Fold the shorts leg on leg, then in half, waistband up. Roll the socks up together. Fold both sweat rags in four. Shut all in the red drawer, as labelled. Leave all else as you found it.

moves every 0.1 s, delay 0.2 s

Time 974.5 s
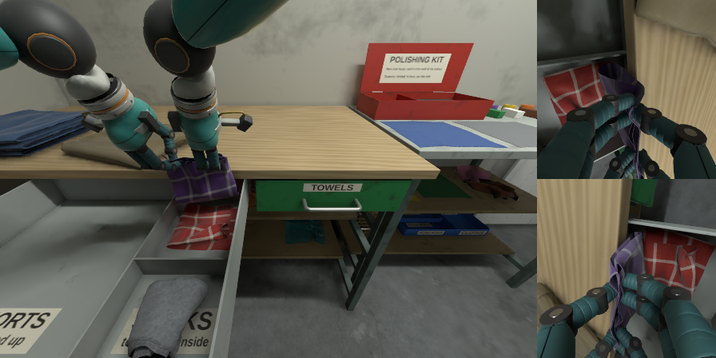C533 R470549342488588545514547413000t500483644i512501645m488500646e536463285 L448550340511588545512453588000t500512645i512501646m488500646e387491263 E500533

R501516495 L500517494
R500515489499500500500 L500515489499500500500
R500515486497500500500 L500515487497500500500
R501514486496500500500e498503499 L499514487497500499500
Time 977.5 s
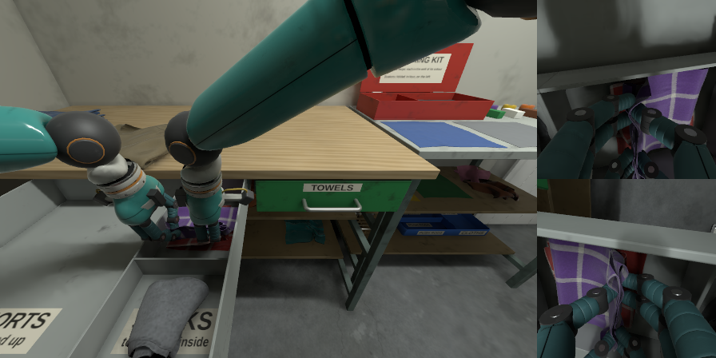C533 R471579321488597520514521403000t500483644i512501645m488500646e535483282 L448580320511597520513479597000t500512645i512501646m488500646e390502259 E500533

R500501497494500500500t500496501i500517501m500518500 L500502496494500500500t500508501i500480501m500482501
R500499496494500500500t500494501i500517501m500519501 L501498496494500500500t500510502i500480501m500482501
R500496496495500500500i500510501m500510501 L501495496495500500500t500507501i500489501m500489501
R500492496496500500500i500504501 L501492497496500500500t500502500i500496500m500496500
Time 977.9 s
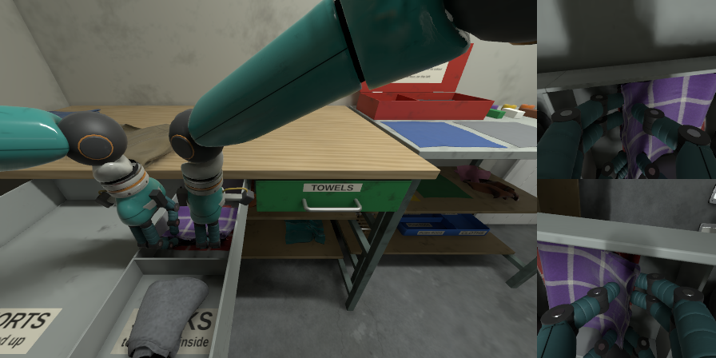C533 R471580320489599511514513402013t500483645i512513646m488513646e534486282 L448582318511599511512487598012t500516645i512487646m488487646e391502261 E500533

R500488497e503489504 L500489496497500500500
R500483497499500500500i500499500m500499500e504484506 L500484497i500501500
R500479497e506481507 L500479497
R500474498501500500500 L501472498502500500500
